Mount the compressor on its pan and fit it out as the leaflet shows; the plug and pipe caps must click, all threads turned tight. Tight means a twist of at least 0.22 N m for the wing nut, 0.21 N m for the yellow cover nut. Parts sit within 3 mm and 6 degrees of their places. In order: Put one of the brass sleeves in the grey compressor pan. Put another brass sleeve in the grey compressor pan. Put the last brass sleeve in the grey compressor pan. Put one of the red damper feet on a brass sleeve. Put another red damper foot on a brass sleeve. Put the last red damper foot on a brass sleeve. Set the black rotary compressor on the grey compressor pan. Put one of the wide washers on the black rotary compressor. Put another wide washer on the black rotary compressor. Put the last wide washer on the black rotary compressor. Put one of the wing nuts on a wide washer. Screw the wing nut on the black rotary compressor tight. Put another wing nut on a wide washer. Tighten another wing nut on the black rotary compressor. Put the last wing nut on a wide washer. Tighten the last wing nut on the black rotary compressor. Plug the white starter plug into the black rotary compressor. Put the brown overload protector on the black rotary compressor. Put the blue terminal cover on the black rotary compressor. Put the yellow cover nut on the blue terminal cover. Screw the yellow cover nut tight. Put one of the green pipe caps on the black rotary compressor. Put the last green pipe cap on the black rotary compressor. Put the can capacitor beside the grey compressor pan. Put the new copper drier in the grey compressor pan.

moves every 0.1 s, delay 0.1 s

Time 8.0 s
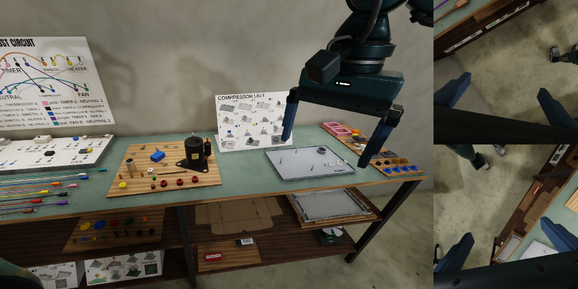C534 R546549311500600501427499568110e603503261 L340609305500600500585500447110e375521248 E515533

R512504494500519500500
R513504495500519500500
R512504495500519500500
R512504494500520500500
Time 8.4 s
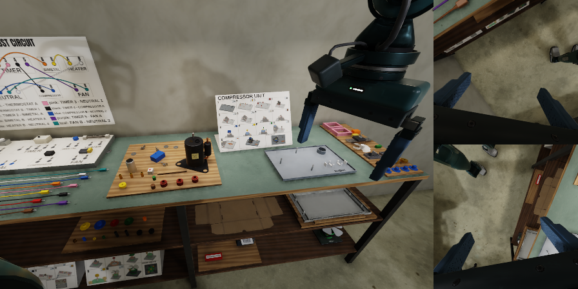C534 R552551308500600501449499586110e607503257 L340609305500600500585500447110e375521248 E515533

R512504494500520499500
R513504494500519499500e506497489
R513504495500519500500e506497489
R512504495500520500500
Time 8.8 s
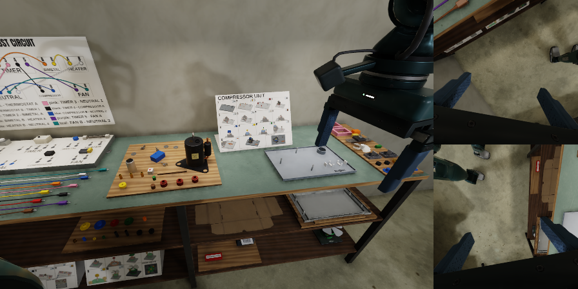C534 R556552306500600501472499596110e609502254 L340609305500600500585500447110e375521248 E515533

R512505494500520500500
R512505494500519500500
R512504495500519500500
R512505495500519500500
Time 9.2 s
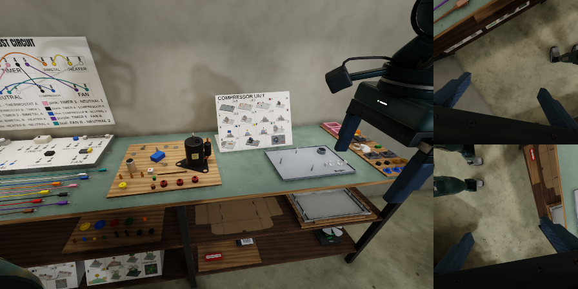C534 R561554304500600501501499600110e612503249 L340609305500600500585500447110e375521248 E515533

R512505495500519500500
R512505494500520500500e505499488
R512505494500520500500
R512505494500519500500
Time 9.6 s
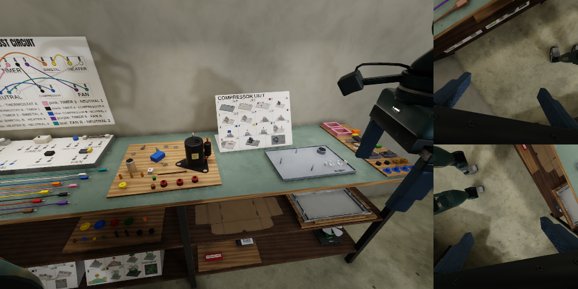C534 R567556301500600501533499594110e616503243 L340609305500600500585500447110e375521248 E515533

R512505495500519500500
R512506495500519500500
R512506495500520500500
R512506495500520500500
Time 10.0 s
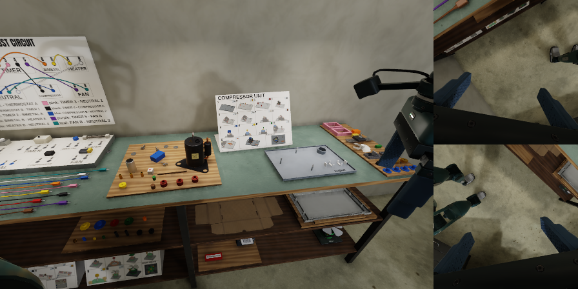C534 R572559299500600501558499581110e619504239 L340609305500600500585500447110e375521248 E515533

R511505495500519500500e504499490
R512506495499519500500
R512506494499519500500
R511506494500519500500
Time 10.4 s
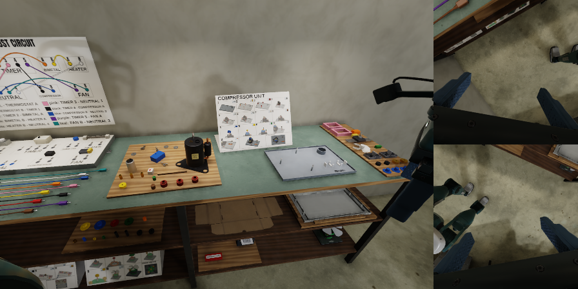C534 R577562297500600500579500561110e621505235 L340609305500600500585500447110e375521248 E515533

R511506495500519499500e508509493
R511506495500520499500e508511494
R512507495500520500500
R512507495500519500500
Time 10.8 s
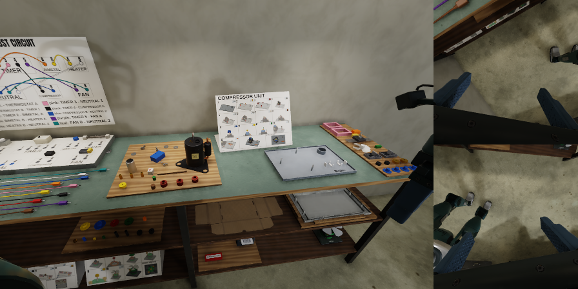C534 R582564295500600500592500540110e623508233 L340609305500600500585500447110e375521248 E515533

R511507495500519500500e508511493
R511507495500520500500e508513494
R511507495500520500500
R511507495500519500500
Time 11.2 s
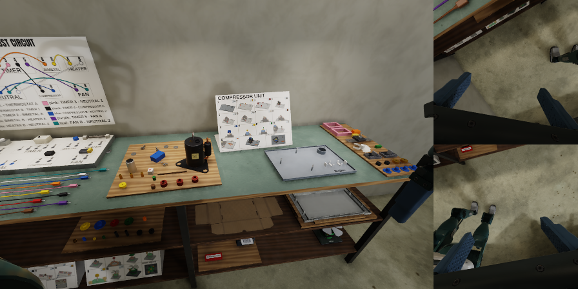C534 R587567293500600500600500508110e627513229 L340609305500600500585500447110e374521248 E515533

R511507495500519500500
R511507495500519500500e507513494
R511507495500519499500e507514494
R512508495500520500500
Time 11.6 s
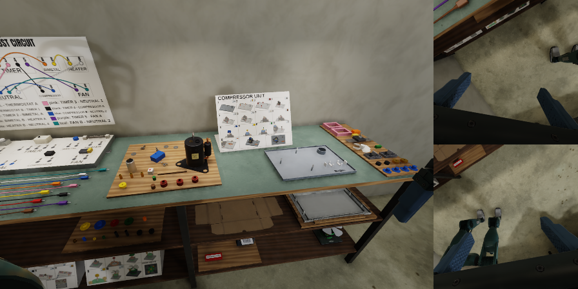C534 R592570291500600500598500480110e630518226 L340609305500600500585500447110e374521248 E515533

R511508495500520500500
R511508495500519500500
R511508495499519500500e505512493
R512508495499519500500e505514494
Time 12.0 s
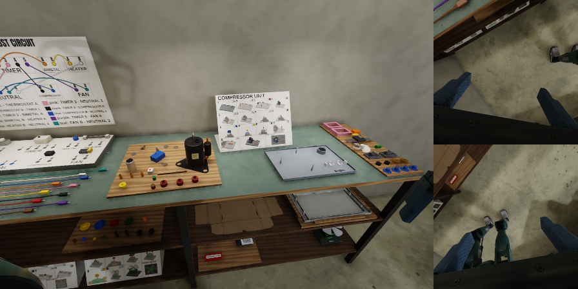C534 R597573289500600500588500453110e632522222 L340609305500600500585500447110e375521248 E515533

R512509495500519500500e504512492
R511508495500518499500
R509507495500516499500
R508506496500513500500
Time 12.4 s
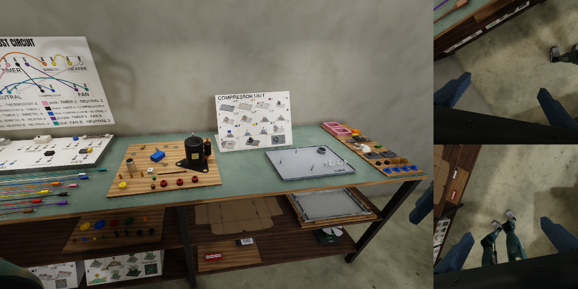C534 R601576287500600500573500432110e633526219 L340609305500600500585500447110e375521248 E515533

R506505497500510500500
R504503498500507500500
R502501499
R501500500500501500500
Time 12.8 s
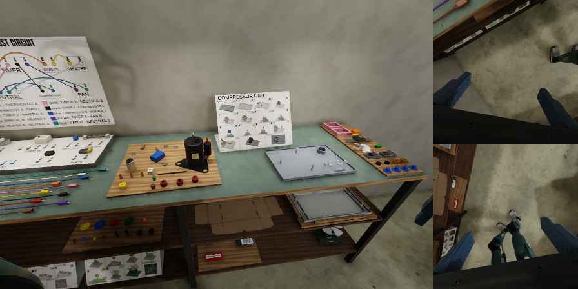C534 R603578286500600500565500424110e634528217 L340609305500600500585500447110e375521248 E515533

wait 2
E502501
E519506
E547515
E576524
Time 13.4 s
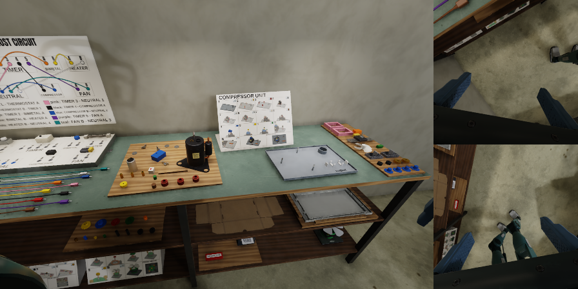C534 R604578284500600500564500423110e634528215 L342609308500600500584500446110e375521250 E516533

E590529
E583527
E555518
hold
